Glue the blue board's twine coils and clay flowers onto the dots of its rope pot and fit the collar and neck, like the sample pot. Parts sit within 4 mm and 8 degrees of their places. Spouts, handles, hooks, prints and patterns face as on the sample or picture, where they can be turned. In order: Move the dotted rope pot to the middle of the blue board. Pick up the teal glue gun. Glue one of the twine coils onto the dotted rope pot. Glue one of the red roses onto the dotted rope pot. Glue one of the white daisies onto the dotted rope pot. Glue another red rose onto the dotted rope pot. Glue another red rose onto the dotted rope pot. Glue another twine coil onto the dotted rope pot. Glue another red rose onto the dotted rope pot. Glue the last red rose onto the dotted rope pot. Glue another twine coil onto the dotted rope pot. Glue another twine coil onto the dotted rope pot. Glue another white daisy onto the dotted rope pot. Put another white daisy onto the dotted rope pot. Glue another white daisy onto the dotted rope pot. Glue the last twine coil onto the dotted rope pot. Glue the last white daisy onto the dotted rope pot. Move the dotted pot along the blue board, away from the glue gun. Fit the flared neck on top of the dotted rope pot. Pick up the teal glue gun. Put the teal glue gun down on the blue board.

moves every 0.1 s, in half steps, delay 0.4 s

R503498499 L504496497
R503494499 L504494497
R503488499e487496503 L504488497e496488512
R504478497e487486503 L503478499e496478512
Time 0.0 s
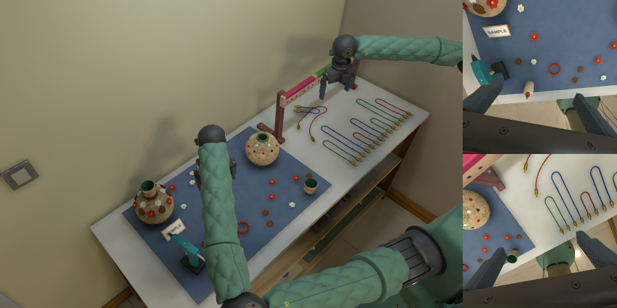C549 R599741535500600500592500540110e725703532 L482751432500600500592500540110e505715308

R504468497e487476503 L504468497e496466512
R505460498e487470503 L504460497e496462512
R503450499e486462502 L504450497e496454512
R503444499e486458502 L503444499e498448513
R503444499e484458501 L503442499e498446513
R503448499e486460502 L504446497e496448512
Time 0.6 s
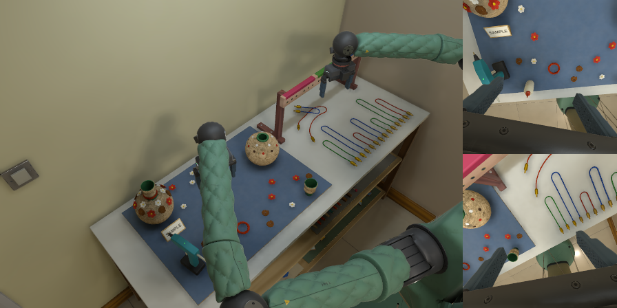C549 R599738535500600500592500540110e725700532 L482747432500600500592500540110e505711308

R504452497e486460502 L504450497e496450512
R504452497e486460502 L504452497e496452512
R503450499e486460502 L503450499e496450512
R504452500e486462502 L504450497e496452512
R504454500e486462502 L504452497e496452512
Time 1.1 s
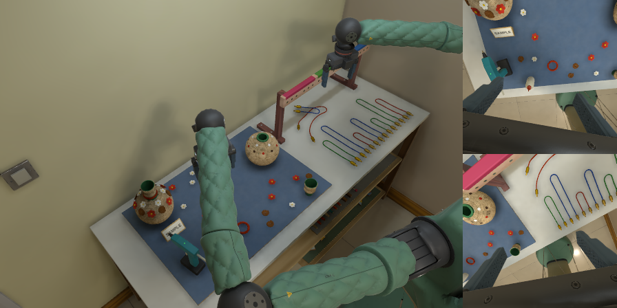C549 R599725535500600500592500540110e725688531 L482734432500600500592500540110e505699309

R504456497e486464502 L504456497e496454512
R504458497e486464502 L504458497e496456512
R503456499e486464502 L504456497e496456512
R503458499e485466504 L504458497e494458513
R503450499e485462504 L503450499e496450513
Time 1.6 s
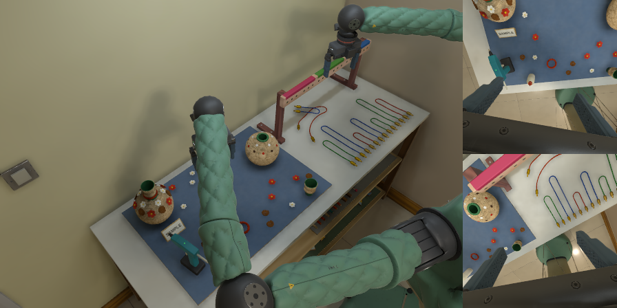C549 R599713535500600500592500540110e725676531 L482723432500600500592500540110e505688309

R504450497e486460502 L504448497e496448513
R505450498e486460502 L505448498e496448512
R505452498e486460502 L505452498e496452512
R503454499e486462502 L504454497e496452513
R503454499e484462501 L504452497e496452513
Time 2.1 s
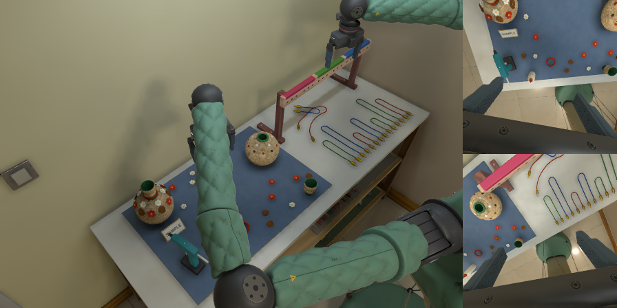C549 R599704535500600500592500540110e725666531 L482713432500600500592500540110e505677308

R503456499e485462504 L504454497e496452513
R504452497e486460502 L504452497e496450513
R504452497e486462502 L504452497e496450513
R504450497e484462501 L504450497e496450513
R505456498e485464504 L504456497e496454513
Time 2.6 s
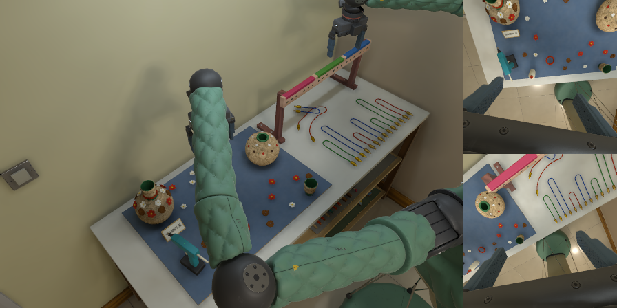C549 R599691535500600500592500540110e725654531 L482700432500600500592500540110e505665308

R504464500e485466504 L504464497e494458513
R504474500e485476504 L504474497e494468513
R503486499e485490504 L504484497e494480513
hold
hold
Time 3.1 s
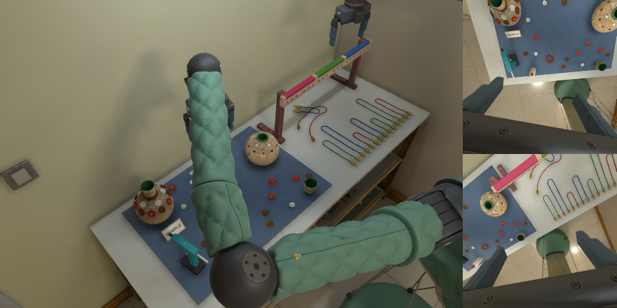C549 R599679535500600500592500540110e725643531 L482689432500600500592500540110e505654308

hold
hold
hold
B500502501
B500506502
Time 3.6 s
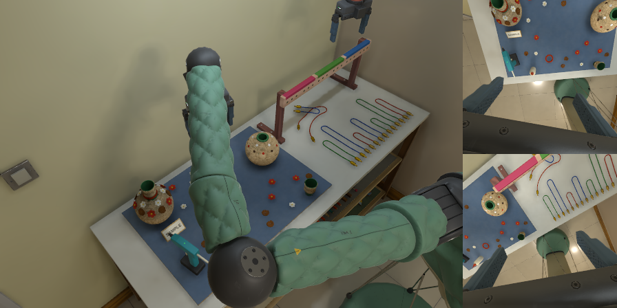C549 R599677535500600500592500540110e725638532 L482686432500600500592500540110e505650308

B500511504
B499516507
R498496495 B499520509
B499525510
B499530512
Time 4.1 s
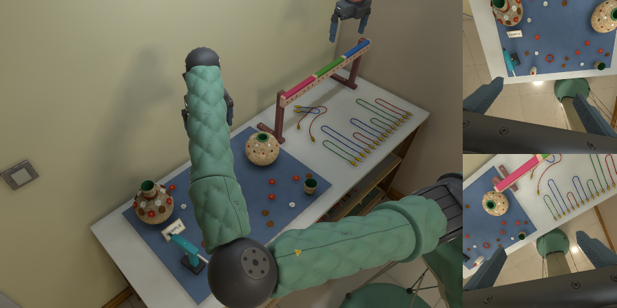C549 R598676534500600500592500540110e724638531 L481686431500600500592500540110e504650307

B499534514
B499537516
B499540517
B498543518
B498547519
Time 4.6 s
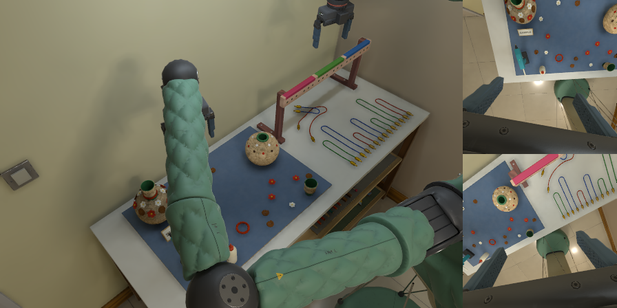C549 R580676525500600500590500543110e708638528 L467686418500600500590500543110e496651296

B498548520
B498549521
B498550521
B498553522
B498552522
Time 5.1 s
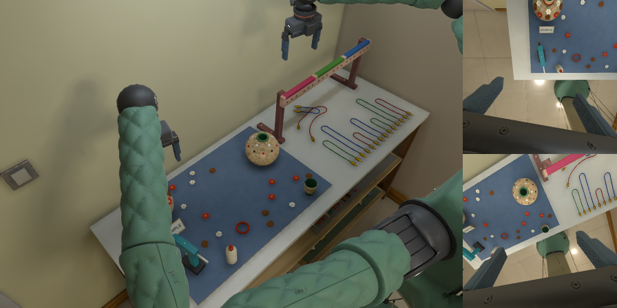C549 R554676511500600500588500548110e680638520 L447686397500600500588500548110e482651276

B498551522
B498551522
B498551521
B498548520
B498546519
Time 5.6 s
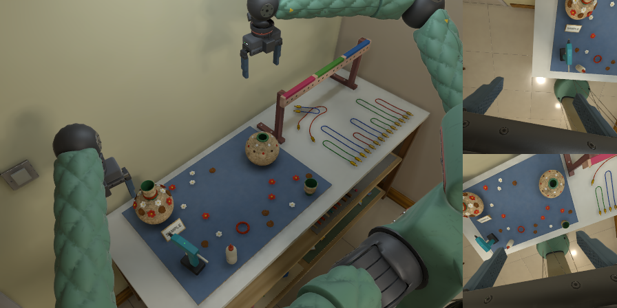C549 R517676486500600500583500556110e646638507 L420686364500600500583500555110e467650249

B498543518
B498540517
B498537516
B499535514
B499529512
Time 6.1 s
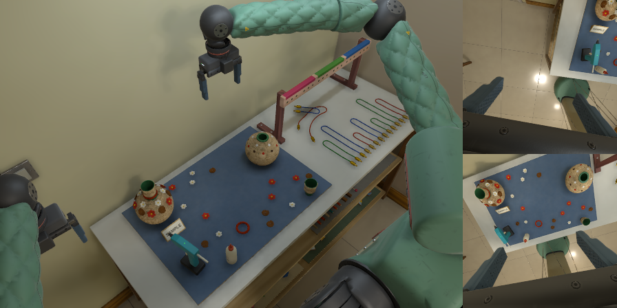C549 R487676463500600500579500561110e613638493 L399686334500600500579500561110e453650222

B499526511
B499521509
B500517507
B500511505
B500506503
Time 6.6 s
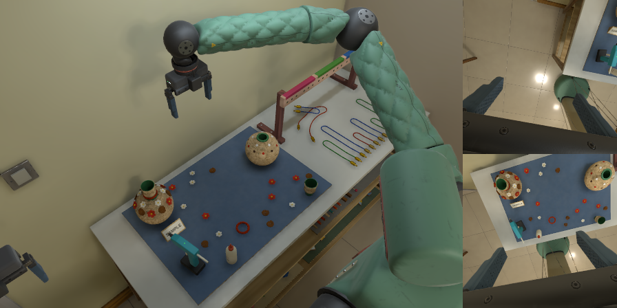C549 R467676445500600500576500565110e590638481 L385686311500600500576500565110e445650202

hold
hold
hold
hold
hold
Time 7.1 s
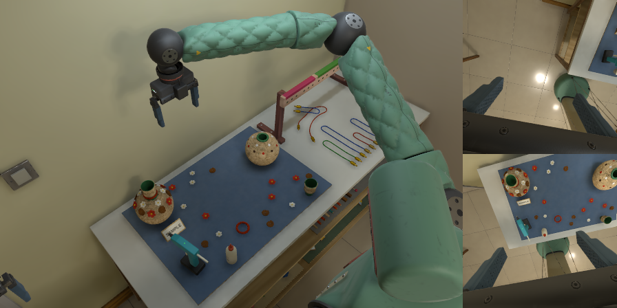C549 R459676438500600500574500567110e581638476 L381686303500600500574500567110e442650193

hold
hold
hold
hold
L504498500
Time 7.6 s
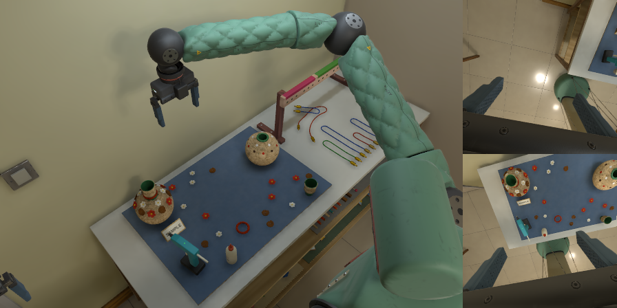C549 R459676438500600500574500567110e580638475 L381686303500600500574500567110e442650193

L504502500
L504510500503502499500
L504520500504502500500
L505530503507504499500
L510536507507504499500
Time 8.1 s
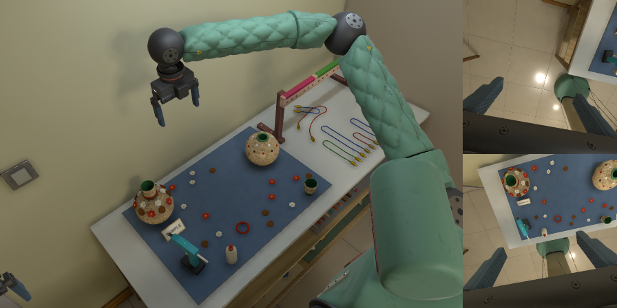C549 R460676438500600500574500567110e580638475 L381686303500600500574500567110e442650193

L513546513507506499500
L517554520510508498500
R504498500 L518560527513510497500e471574504
L522564536514512498500e466586510
L529568546514514498500e464592513
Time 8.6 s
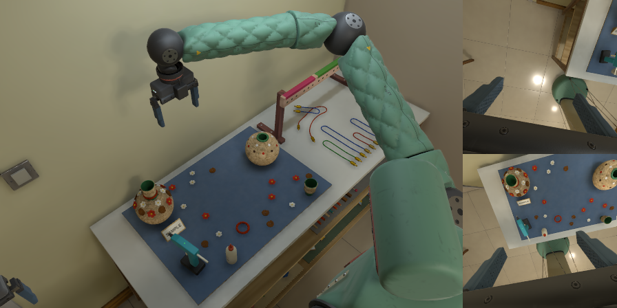C549 R459676438500600500574500567110e580638475 L381693304501600504576496565110e440657191

L534568553516514499500e463596520
L542568564516516499500e458612526
L548562573518518500500e453620537
L554558583518520500500
L562552591520522501500e453624553
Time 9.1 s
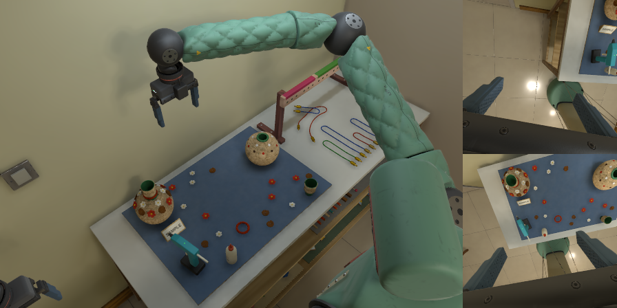C549 R459676438500600500574500567110e580638475 L386711314504599516582488555110e436673191

L566544596520522501500e456612556
L571536596519522503500e459602564
L576526594519522503500e461588570
L577518588519522503500e466578568
L577512583517522502500e468570569
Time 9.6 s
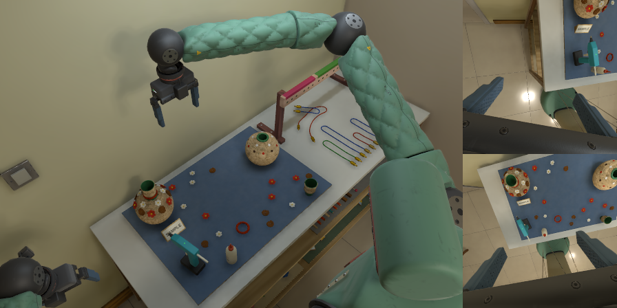C549 R459676438500600500574500567110e580638475 L399727335508595530590480538110e427696197

L573506577517520502500e471562571
L570502571514518503500e473552567
L565502562513518502500e477544560
L555496550513514502500e482532554
L549496540510512503500e486532546
